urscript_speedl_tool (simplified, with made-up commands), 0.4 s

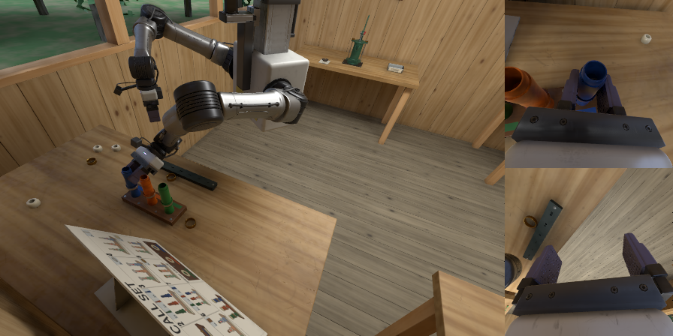R -365 493 849, -1 100 0, -41 0 91, 94. L -373 581 574, -61 41 -67, -74 0 67, 29. Base. Camera 692, 4 67 74, 100 -6 0

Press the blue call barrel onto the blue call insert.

right: speedl(in_tool([0.000, 0.000, 0.000, 0.00, 0.00, 0.00]), a=5)
right: rq_move(0)
left: speedl(in_tool([0.028, 0.000, -0.021, 0.00, 0.00, 0.00]), a=5)
left: rq_move(255)
set_base([0.000, 0.000, 0.000])
